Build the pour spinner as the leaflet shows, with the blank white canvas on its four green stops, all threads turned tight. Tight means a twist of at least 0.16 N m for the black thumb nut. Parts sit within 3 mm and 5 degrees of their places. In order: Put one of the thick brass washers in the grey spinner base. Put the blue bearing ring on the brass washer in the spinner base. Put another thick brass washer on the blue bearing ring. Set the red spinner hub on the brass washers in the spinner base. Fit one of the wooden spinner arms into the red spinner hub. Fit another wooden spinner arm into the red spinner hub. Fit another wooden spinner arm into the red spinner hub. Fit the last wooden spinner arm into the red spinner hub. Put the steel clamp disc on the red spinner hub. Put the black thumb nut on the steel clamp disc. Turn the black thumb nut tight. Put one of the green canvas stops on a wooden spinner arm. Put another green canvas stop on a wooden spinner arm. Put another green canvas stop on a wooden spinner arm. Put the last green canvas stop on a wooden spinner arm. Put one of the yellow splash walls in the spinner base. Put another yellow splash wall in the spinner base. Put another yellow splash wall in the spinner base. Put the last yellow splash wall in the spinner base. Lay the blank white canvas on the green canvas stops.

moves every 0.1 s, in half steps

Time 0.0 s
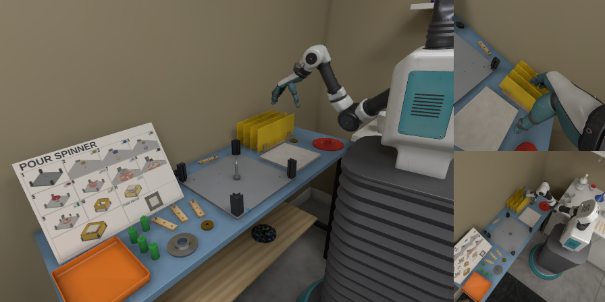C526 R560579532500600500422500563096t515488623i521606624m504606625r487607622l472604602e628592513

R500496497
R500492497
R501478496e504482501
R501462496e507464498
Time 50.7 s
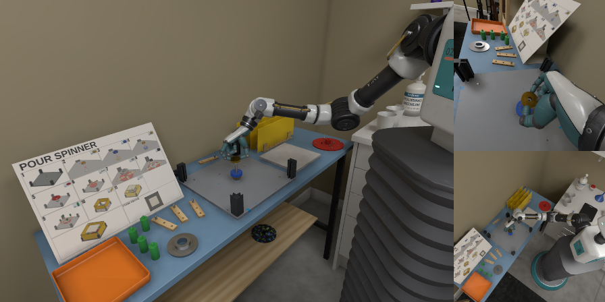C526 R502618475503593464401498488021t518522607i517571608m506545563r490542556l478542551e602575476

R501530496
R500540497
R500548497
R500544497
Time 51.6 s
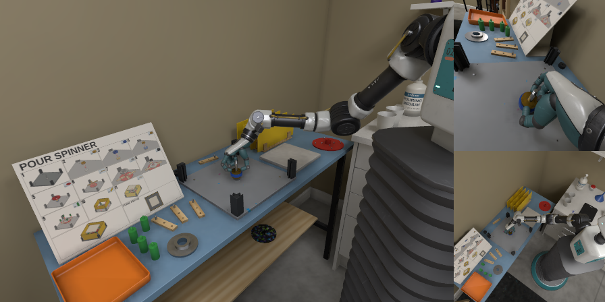C526 R502630475502593464401498488021t517521607i517570607m506545563r490542556l478542551e600578471

hold
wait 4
Rt499508496i501494499
hold
hold
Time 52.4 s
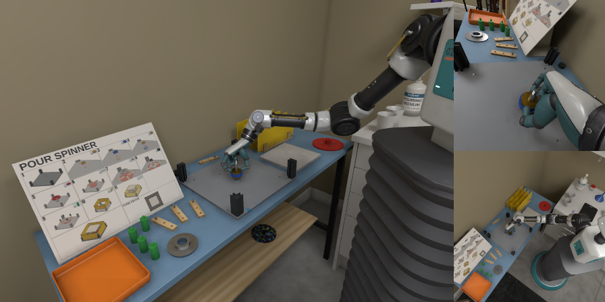C526 R502630475502593464401498488021t517521607i517570607m506545563r490542556l478542551e600578471

hold
Rt499508497
Rt499504499i500497500
Rt500499500i500500501
Rt500497500i500502500
Rt498496500i499505500
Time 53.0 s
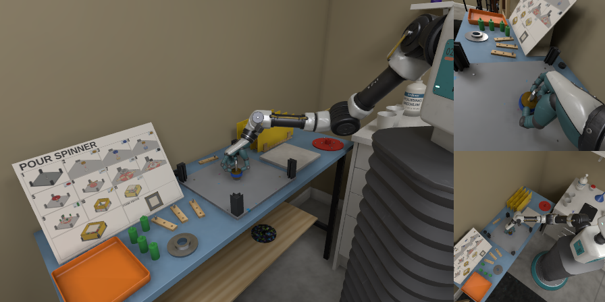C526 R502631475503593464401498488024t517519607i517571607m506545563r490542556l478542551e600578471

Rt498493501i499508500m500499503r500499502l500499502
Ri499507500m500499507r500499504l501497503
Rt499495501i499504500m500498507r500497505l500498505
Rt499496501m500500506r500499506
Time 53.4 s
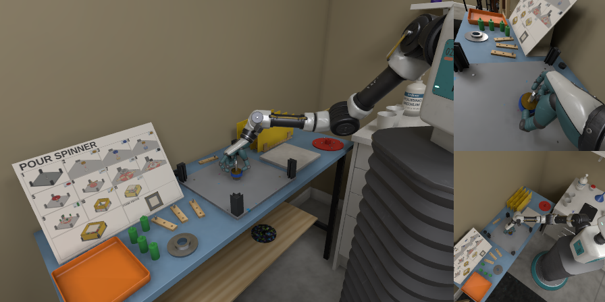C526 R502631475503593464401498488031t516515608i516578607m506543569r490541560l479539554e600578471

R503480500m500500505l500500502
R501450498t500501499r500501503l501500502
R506428499500502500500t501503499r500500502
R511426498502506501500r500500502
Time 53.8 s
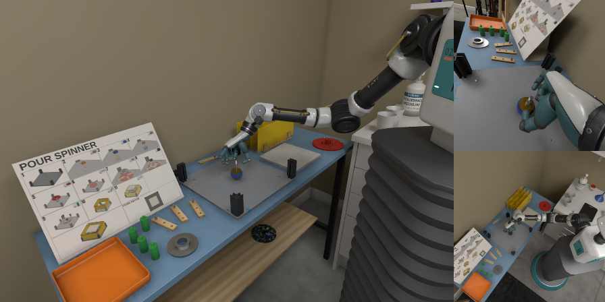C526 R502623475503593464401498488032t515514608i516579607m506543574r490541564l479539557e602576474

R523432502504514501500l500500502
R538440505507524500500r500500501
R547448507508530499500
R548454505508532499500
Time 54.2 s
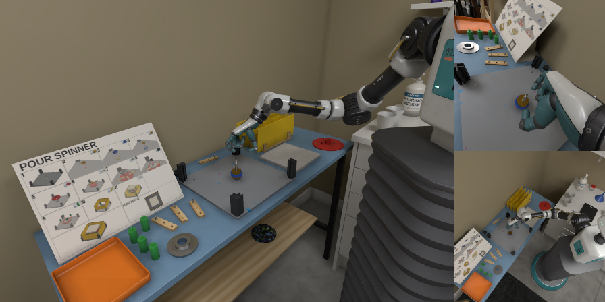C526 R510609477497595470400499507031t516515607i516579607m506543574r490540566l478539559e614573482

R544462505508530499500
R538468503508526499500
R524478500504518498500
R510490500501508498500
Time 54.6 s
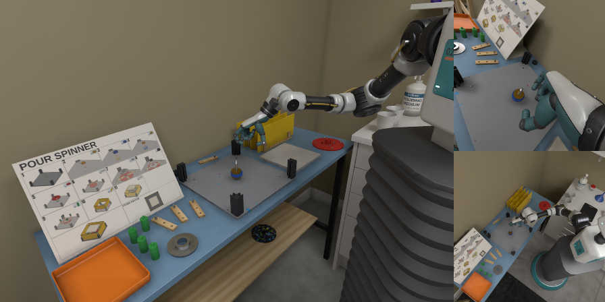C526 R517604478493597475402498522031t516515607i516579607m506543574r490540566l478539559e624568488

hold
hold
hold
hold
hold
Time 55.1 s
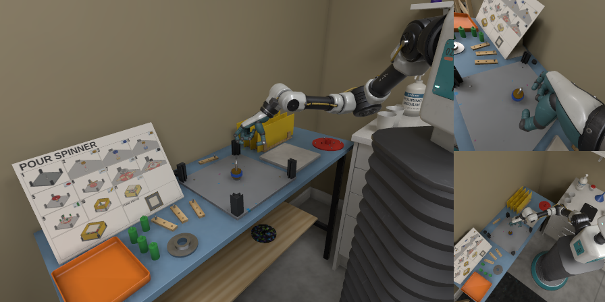C526 R517604478493597475403499523031t516515607i516579607m506543574r490540566l478539559e624568489

R498498496
hold
hold
hold
Rt500500501i500501503m500500502
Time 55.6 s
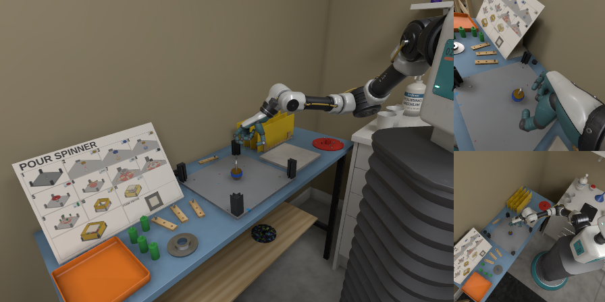C526 R517604478493597475403499523031t516515607i516579607m506543574r490540566l478539559e624568488

Rt501495508i501507511m499502514
Rt503486515i503518517m498514535
Rt500478515i503524513m499544547
Rt497478507i506515506m501554536
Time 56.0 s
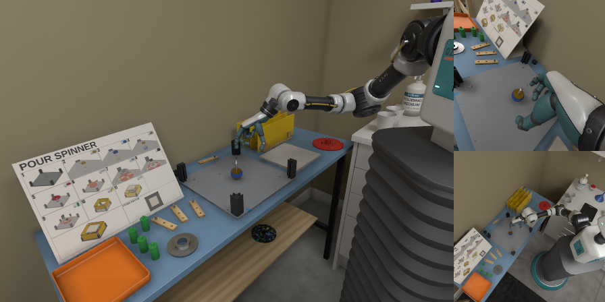C526 R517604478493597475403499523059t518502622i518598624m505556609r490540566l478539559e624568488

Rt499486501i506505501m502549517
Rt499494499i505503500
Rm501512500
Rt499499500m500504499
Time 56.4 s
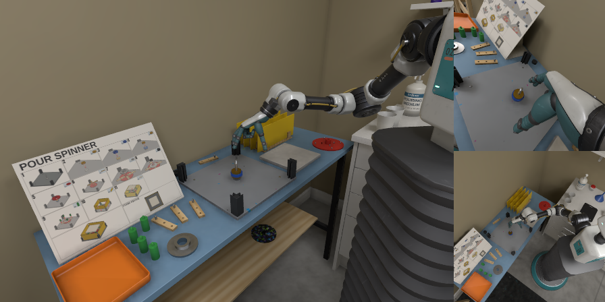C526 R517604478493597475403499523096t516488623i524605624m506605626r490540566l478539559e624568488

Rt499502501i500498501m500500499
R500496497t500511502i500488501m500488500
Rt500512501m500488500
R500494497t500513500i500489499m500488500
Rt500510500i500491500m500488500
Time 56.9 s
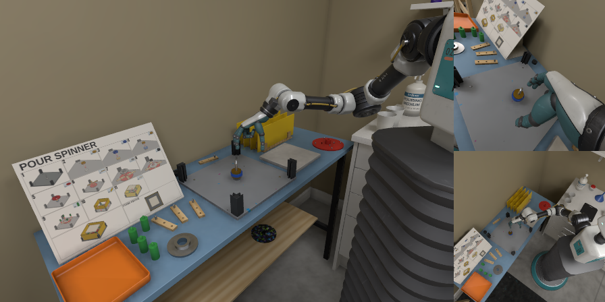C526 R517604478493597475403499523078t515500625i524592626m506594625r490540566l478539559e624568488

Rt500512500i500489500m500488500
Rt500514500i500488500m500488500
Rt500512500i500489500m500488500
Rt500509500i500495500m500495500
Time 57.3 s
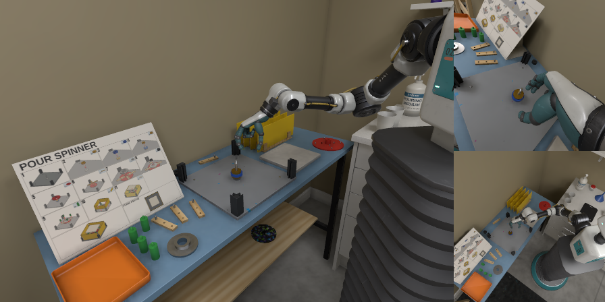C526 R517604478493597475403499523049t515515625i524579626m506579625r490540566l478539559e624568488

Rt500502500i500495500m500495500
Rt500502500m500497500
Rm500498500 B500501498
Rt500506499i500496499m500496499r500500499l500500499 B500502489
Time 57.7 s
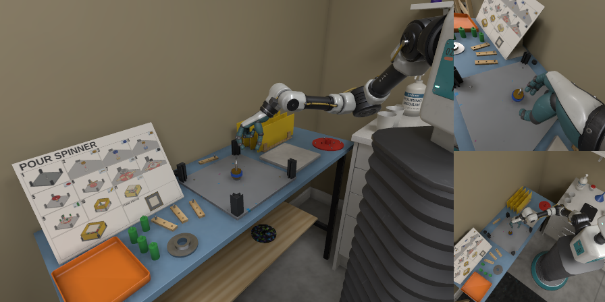C526 R517604478493597475403499523040t515519625i524574626m506574625r490540566l478539559e624568488

Rt500502500i500498500m500499500r500500501l501500500 B499505475
Ri499500500 B498509461
Ri500502500r500500501l500500501 B498512449
Ri500501500 B498514438
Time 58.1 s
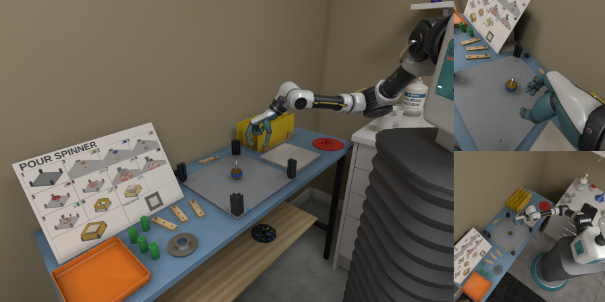C526 R528604486491597476406499533037t515521625i523573625m506573625r490540566l479539559e636568484

B498516431
B498517428
B498517427
B498516428
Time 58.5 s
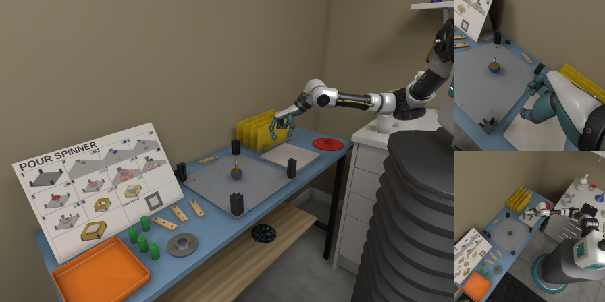C526 R553603498485597479415499552037t515521625i524573625m506573625r490540566l478539560e658568473

B498514434
B499512443
B499511454
B499508467
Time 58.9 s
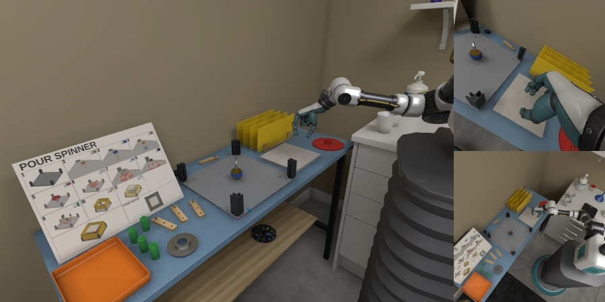C526 R575604503482597482425499567037t515521625i524573625m506573625r490540566l478539560e674568461

B499504482
hold
hold
hold
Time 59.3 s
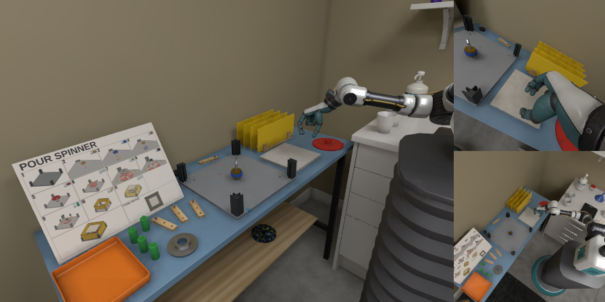C526 R579604504481597482428499569037t515521625i524573625m506573625r490540566l478539560e677568459

hold
hold
R517506517502512497500
R538518543505524494500
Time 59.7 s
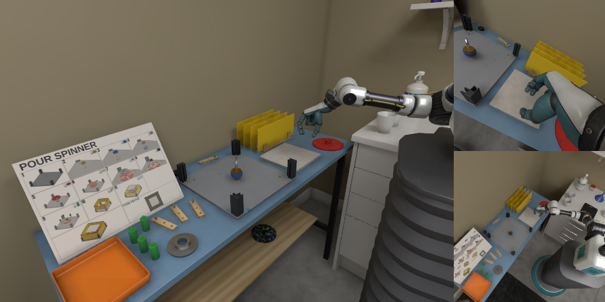C526 R580604506482597483430499571037t515521625i524573625m506573625r490540566l478539560e678568459

R552526558506532492500
R556526563508534493500
R556528566507534490500
R556528566505536489500
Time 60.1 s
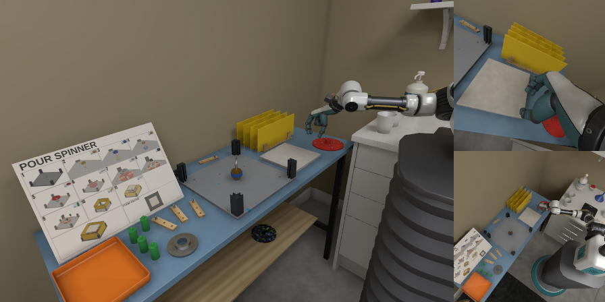C526 R592611519485598491448499586037t515521625i524573625m506573625r490540566l478539560e681565459

R554526562505536489500
R554528562505536489500
R556528566504536491500
R556528566503536490500
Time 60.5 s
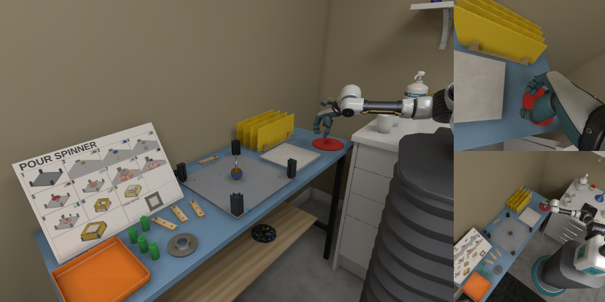C526 R603616532490599497469500595037t515521625i524573625m506573625r490540566l478539560e679567459

R554526564503534490500
R553526563501534488500
R549524558501532488500
R539520545501526491500
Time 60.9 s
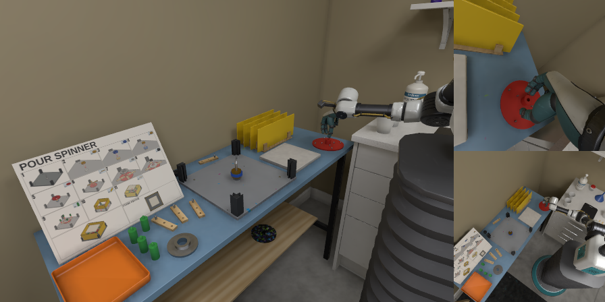C526 R616623547497600499497501600037t515521625i524573625m506573625r490540566l478539560e670570460

R523510526502516494500
R507500508
hold
R500496497
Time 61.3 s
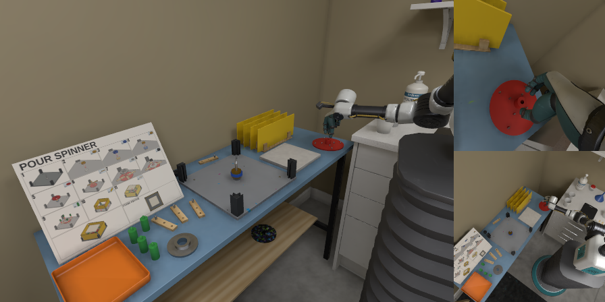C526 R619625551500600500504500600037t515521625i524573625m506573625r490540566l478539560e667570461

R500500497
R498516499500498500500
R498530499500496500500
R498534499
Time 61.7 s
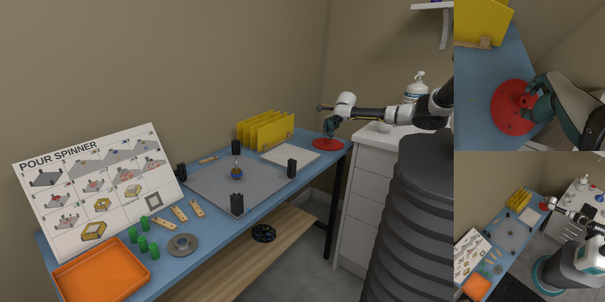C526 R619629551500600500502500600037t515521625i524573625m506573625r490540566l478539560e665572460

R500526497
R500512497
R500502497
hold
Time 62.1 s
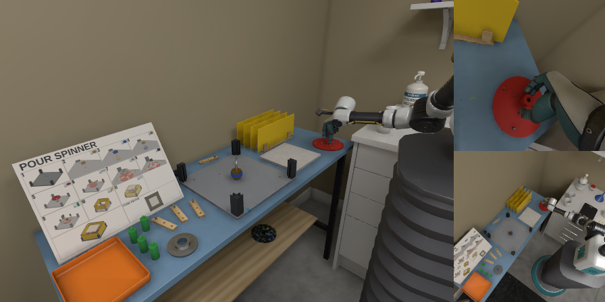C526 R619633551500600500502500600037t515521625i524573625m506573625r490540566l478539560e663573459

Rt500506500i500494500m500494500
Rt500513500i500488500m500488500
Ri500488500m500488500
Rt500504499i500498499m500498499r500500499
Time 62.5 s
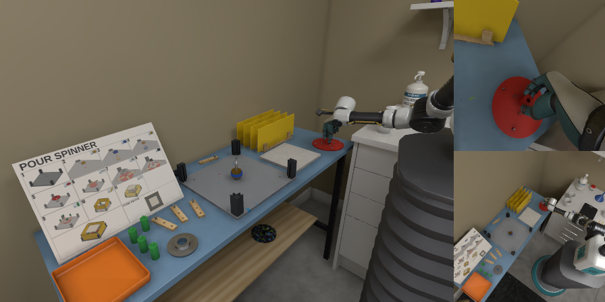C526 R619633551500600500502500600021t515528625i524564626m507565626r490540566l478539560e663573459

Rt501513495i499497498m499495497r500500498l501500498
Rt503526489i498492496m499490494r500500497
Rt503532486i498486495m499485493r500500497l501500497
Rt503529487r500500497l501500497
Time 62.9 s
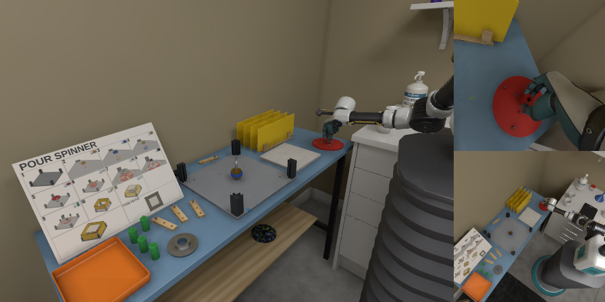C526 R619633551500600500502500600019t516532623i524565625m505566625r490540563l479539557e663573459

Rt502527489i498485495m500484493r500500497
Rt501520493i498488497m500488495r500500497l501500498
Rr500500497l500500498
Ri498489497l500500498
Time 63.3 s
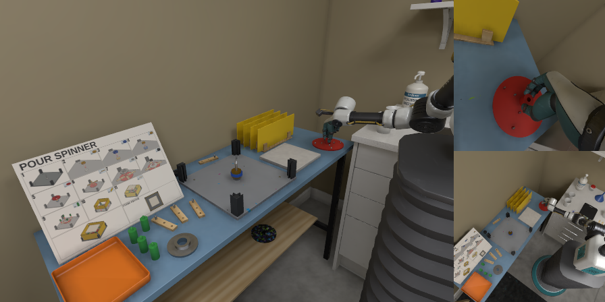C526 R619633551500600500502500600019t516531624i524564625m506566625r491540560l479539554e663573459

Rr500500497l500500498
R501494498
Rr499501498l500501498
hold
hold
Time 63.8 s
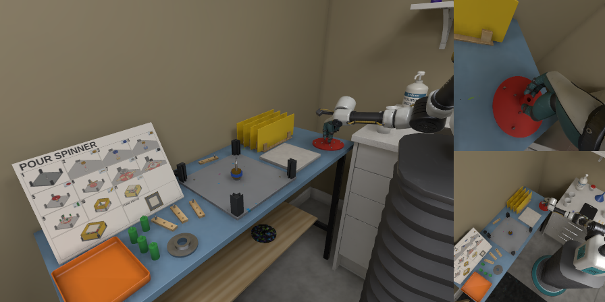C526 R619633551500600500502500600019t516531624i524564625m505566625r490541557l479540552e663573459

R498458496t501521493r500501499l500501499
R493422492502498501500
R477402484502490501500t501523492i498488496m500487495r500502499
R458406469500484500500t502526489i498487495m500486494l500501500
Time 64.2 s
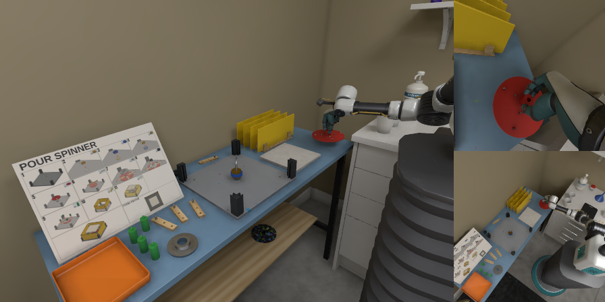C526 R616618549499600501498499600019t515531624i523564625m505565625r490542556l478541551e670569461

R437424457498476499500t502529488i498485495m500484494
R422448448498470499500t503531487m500484493
R411468442500466500500i498485495
R408480440500466500500m500483493
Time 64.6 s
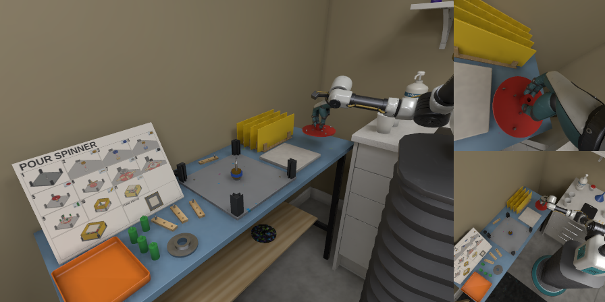C526 R600609538500600501476499597019t515531624i524564625m506566625r490543556l478542551e667570461

R407488437500464500500
R407488437500464500500
R409488438500464500500
R408488440500464500500
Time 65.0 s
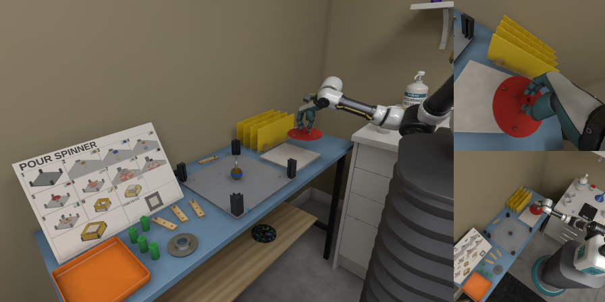C526 R580607526500600501451500587019t515531624i524564625m507566625r490543556l478542551e654578455

R408490440500466500500
R409488438499466502500
R409488438499464502500
R407488437499464502500
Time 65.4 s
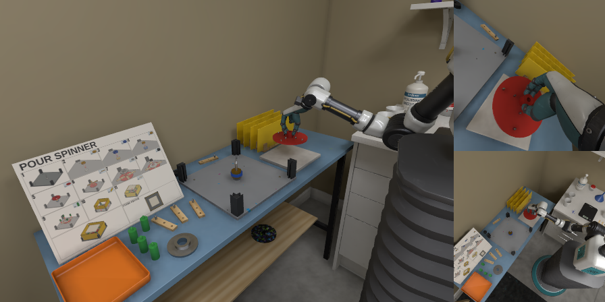C526 R563606515500600500433500574019t515531624i524564625m507566625r490543556l478542551e637583447

R409488438500466500500
R410488437500466500500
R412488438502464501500
R409488438500464503500
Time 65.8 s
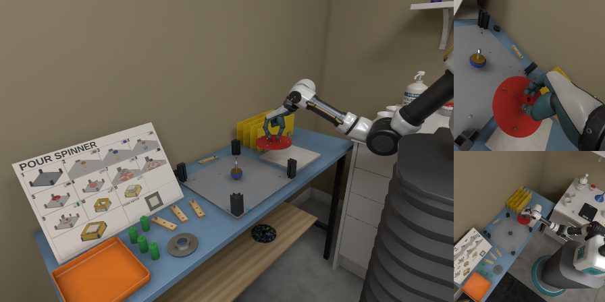C526 R541604501500600500415500552019t515531624i524564625m507566625r490543556l478542551e620582439

R409488438499464502500
R409488438500466500500
R412488438500466500500
R410488437502464501500
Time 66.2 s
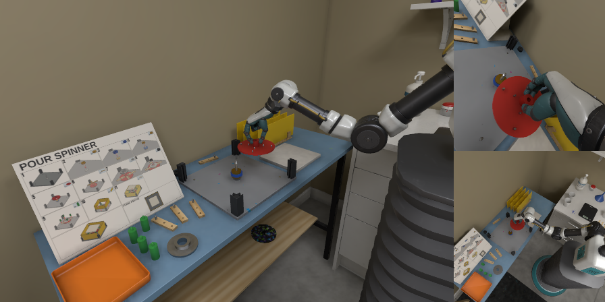C526 R522602488500600500404500528019t515531624i524564625m507565625r490543556l478542551e604577433

R412492438500464503500
R413498439499466502500
R426510449500472500500
R444522462500478500500
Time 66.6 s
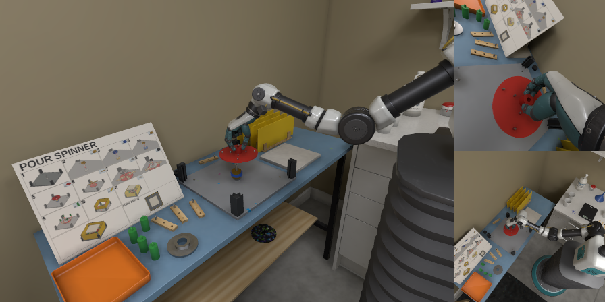C526 R504604477500600500400500506019t515531624i524564625m507565625r490543556l478542551e591568430

R471516479
R491502491t505531487m499483492
hold
R502496497502500501500
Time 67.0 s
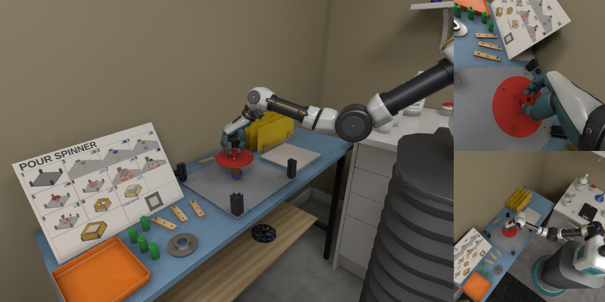C526 R502606475500600499400500503019t516531624i524564625m507565625r490543556l478542551e589566430

hold
hold
R502504497500498500500
R505512496500496500500
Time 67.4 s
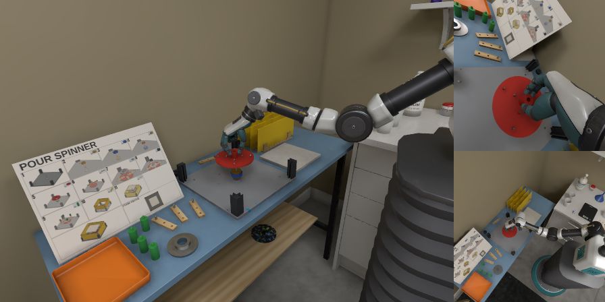C526 R502607475500600500400500501019t516531624i524564625m507565625r490543556l478542551e589566429

R505518496
R502520497
R502532497
R502552497
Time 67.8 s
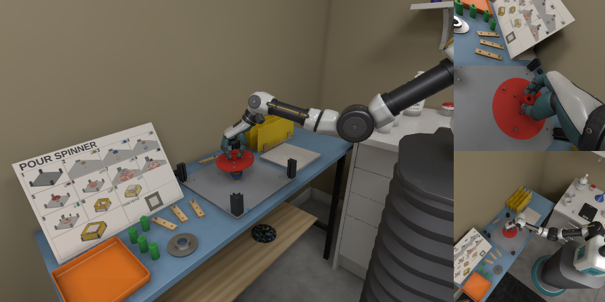C526 R502611475498600500400498501019t517531624i524564625m507565624r490543556l478542551e590566430

R506564499
R503556500t502532486i497484494m499486494
R499528494
hold
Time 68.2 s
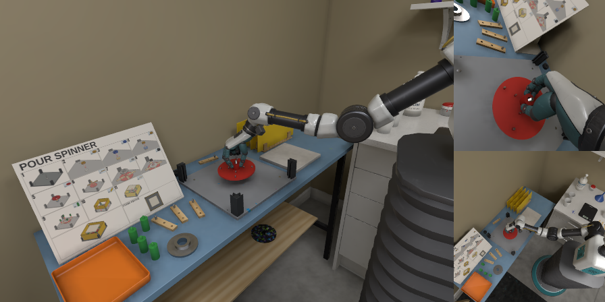C526 R503621476500600500400500501018t517530624i523563624m506564624r490543556l478542551e590567430

hold
R498480493
R498468493
R499458494
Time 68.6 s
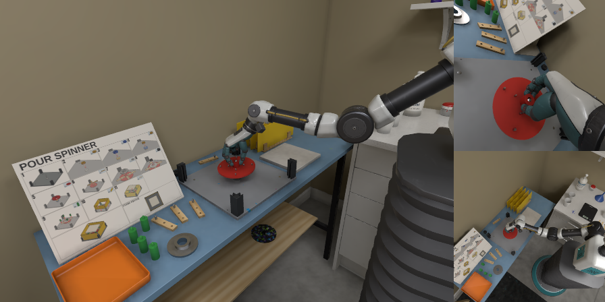C526 R503618475500600500400500501018t516530624i523563624m505564624r490543556l478542551e590567430

R499458494
R499460494
R500462497
R501462498
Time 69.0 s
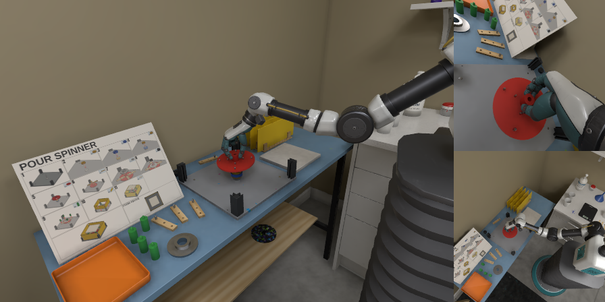C526 R502610475499600500400499501018t516530624i523563624m505564624r490543556l478542551e590567430

R501464498t502532486i498486495
R500476497
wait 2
R501494498
hold
